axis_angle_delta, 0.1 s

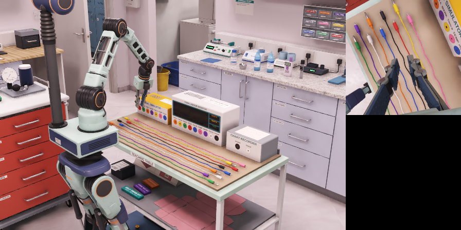R 501 230 180, 4 30 -95, 98 -17 -1, 22. Base. Camera -983 -1633 1036, 64 68 -36, 73 -69 0

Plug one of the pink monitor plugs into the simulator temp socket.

position: 2.9 5.0 -3.1; rotation: 0.30 -0.10 0.95 7.7
base: 0.0 0.0 0.0
